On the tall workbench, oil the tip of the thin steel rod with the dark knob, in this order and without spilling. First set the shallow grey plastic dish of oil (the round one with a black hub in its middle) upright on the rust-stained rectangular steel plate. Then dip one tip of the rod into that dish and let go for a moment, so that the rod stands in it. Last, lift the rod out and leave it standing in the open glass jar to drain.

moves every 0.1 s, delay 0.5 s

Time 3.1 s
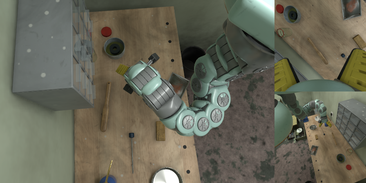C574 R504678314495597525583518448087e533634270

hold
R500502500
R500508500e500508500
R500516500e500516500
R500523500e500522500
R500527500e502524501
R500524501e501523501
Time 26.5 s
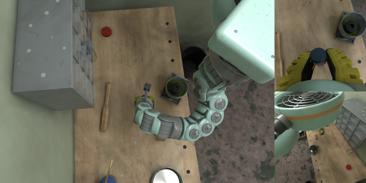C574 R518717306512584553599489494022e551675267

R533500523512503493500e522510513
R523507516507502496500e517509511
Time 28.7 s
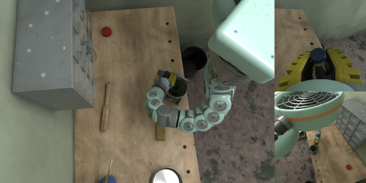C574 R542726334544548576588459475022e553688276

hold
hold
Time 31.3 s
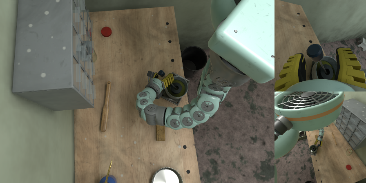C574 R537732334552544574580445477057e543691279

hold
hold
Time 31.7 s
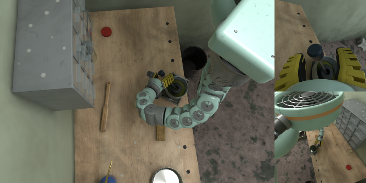C574 R537732334552544574580445477057e543691279

hold
R499500502498501500483
R498500504496502499500
R497500505495503499500
R497500504496503499500
R498499503498502500500
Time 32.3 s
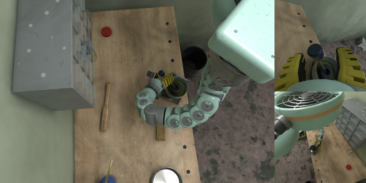C574 R537732334552544574580445477057e543691279

hold
hold
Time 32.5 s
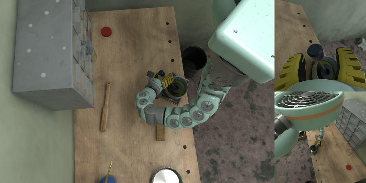C574 R537732334552544573580444477057e542691279

R500501500500500500460
R500500500500500500460
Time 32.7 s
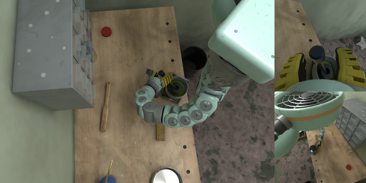C574 R536732335554546570579443477053e540691281

R500500500500500500460
R500500500500500500460
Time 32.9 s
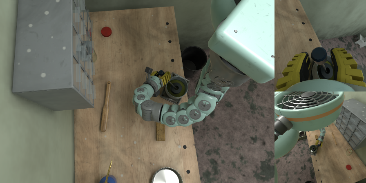C574 R536732336555547569578442477042e539691282

hold
hold
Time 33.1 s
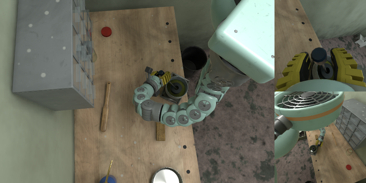C574 R536732336555548569578442477042e539691282

hold
hold
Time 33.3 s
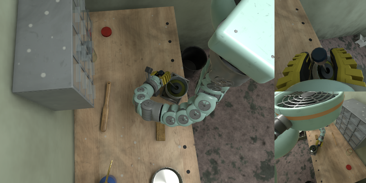C574 R536732336555548568578442477037e539691282

hold
hold
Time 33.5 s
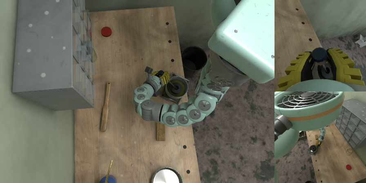C574 R536732336555548568578442477026e539691282

R504496497501499504500
R508492495503498507500
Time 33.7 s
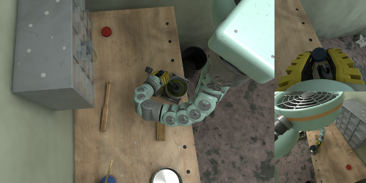C574 R536732336555548569578442477024e539691282

R511490494503498509500
R511489494503499509500
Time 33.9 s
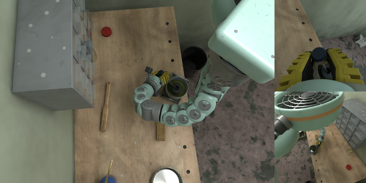C574 R536732336555548569579443477024e539691282

R510488494504499509500
R509486494504498509500
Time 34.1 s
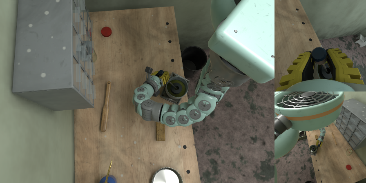C574 R536731336555548569579443477023e539691282

R510483493503497509500e529487492
R510480494503496509500e533488496
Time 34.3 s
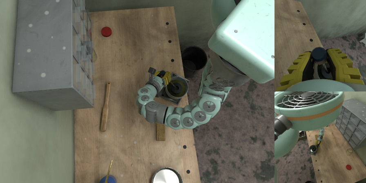C574 R538729335550550571583449477023e543689279

R507477494503495508500e531488499
R506476494502495506500e526487500
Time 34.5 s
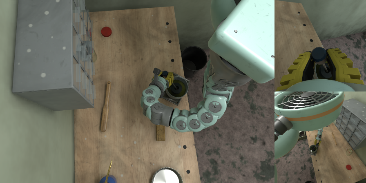C574 R540727334546552572587456477023e547687276

R502474498502496505500e521492504
R496470504502496504500e512501509
